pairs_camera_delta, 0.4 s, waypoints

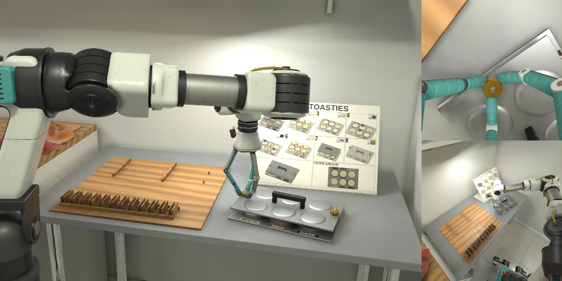R 105 161 1436, -2 95 32, 100 2 -2, 19, tips 0 -14 198, 15 5 198, -14 8 199. Base. Camera 1421, 1 -95 -32

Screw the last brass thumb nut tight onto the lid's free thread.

position x=+1 y=+1 z=+1 rotation rx=+0.1 ry=+7.3 rz=+2.2 grip=-1 thumb thumb_x=+0 thumb_y=+22 thumb_z=-8 index index_x=-35 index_y=-9 index_z=-14 middle middle_x=+30 middle_y=-20 middle_z=-15
